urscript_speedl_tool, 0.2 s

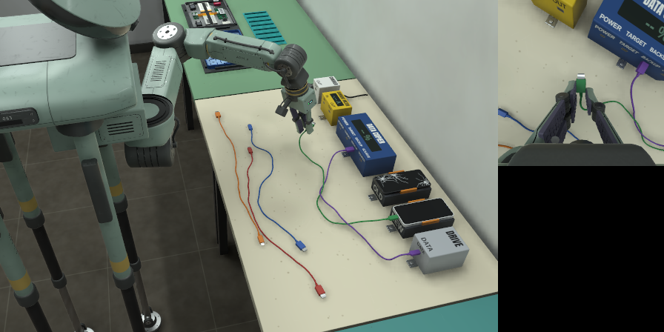R 170 892 1198, 25 96 14, 68 -7 -73, 15. Base. Camera 972, 0 66 75, 100 0 0

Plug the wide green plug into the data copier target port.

speedl(in_tool([0.015, 0.102, 0.028, 0.02, -0.29, 0.61]), a=5)
rq_move(255)
set_base([0.000, 0.000, 0.00])
